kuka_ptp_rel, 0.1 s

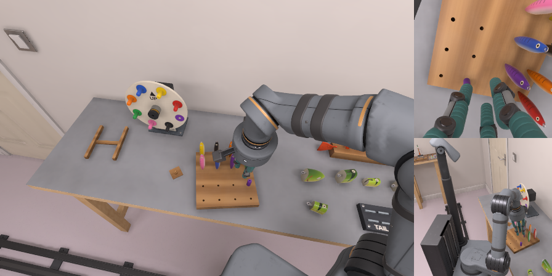R joints 19 -96 14 105 -27 66 60, 322 281 116, 15 6 -99, -8 100 4, 29. Torso joints 722. Base. Camera 3 209 668, 51 33 -79, 55 -84 0

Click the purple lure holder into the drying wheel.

PTP_REL {A1 0.87, A2 1.59, A3 1.16, A4 0.39, A5 2.43, A6 -0.25, A7 -3.63}
